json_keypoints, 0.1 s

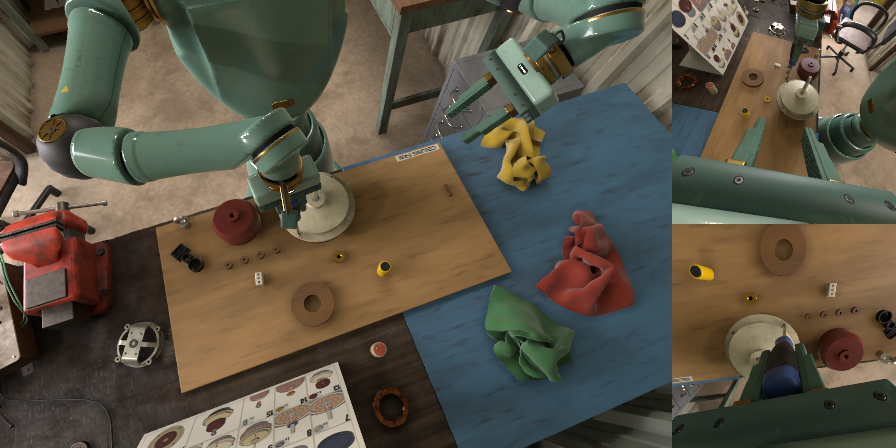R 486 -66 217, 1 0 -100, 8 -100 0, 29. L 501 237 359, -1 -71 -70, -100 1 0, 45. Base. Camera 770 -78 801, -36 13 -93, 34 94 0
{"right": {"points": [484.8, -65.6, 337.0, 484.5, -41.5, 217.0, 488.5, -90.1, 217.1]}, "left": {"points": [501.9, 322.6, 443.5, 468.1, 237.5, 359.3, 533.4, 236.9, 359.2]}, "base": [0.0, 0.0, 0.000]}

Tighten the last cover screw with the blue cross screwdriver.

{"right": {"points": [485.8, -67.4, 332.5, 493.7, -49.5, 212.5, 478.7, -85.5, 212.5]}, "left": {"points": [502.3, 322.6, 443.5, 468.6, 237.6, 359.3, 533.9, 236.9, 359.2]}}
